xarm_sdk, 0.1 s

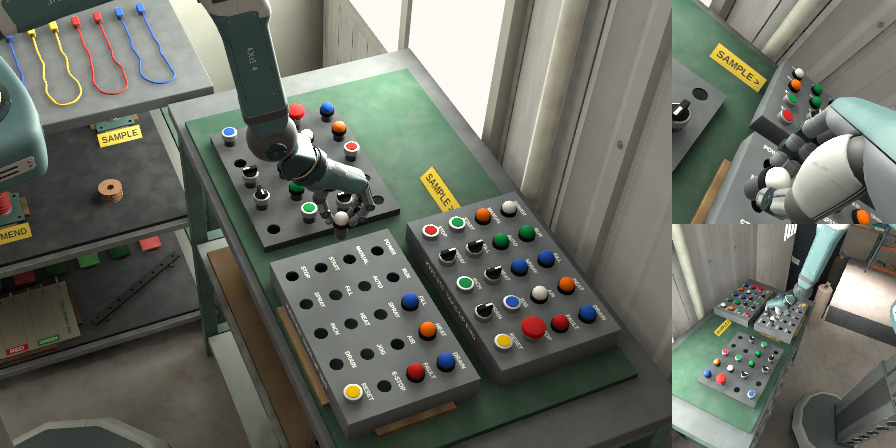R 554 -187 138, 0 0 -100, 92 -38 0, 21, tips 16 28 124, 21 65 125, 4 65 125. Camera -113 -1072 1276, 41 56 -72, 82 -58 2
arm.set_servo_cartesian([554.4, -186.8, 138.2, -179.9, -0.2, 67.4])
arm.set_gripper_position(189)
arm.move_thumb(15.5, 28.5, 124.1)
arm.move_index(20.9, 65.0, 124.7)
arm.move_middle(3.8, 64.6, 125.5)

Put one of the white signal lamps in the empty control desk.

arm.set_servo_cartesian([543.3, -244.9, 138.2, -179.9, -0.3, 61.6])
arm.set_gripper_position(57)
arm.move_thumb(16.3, 39.4, 122.1)
arm.move_index(20.8, 60.3, 123.7)
arm.move_middle(4.7, 60.3, 123.8)
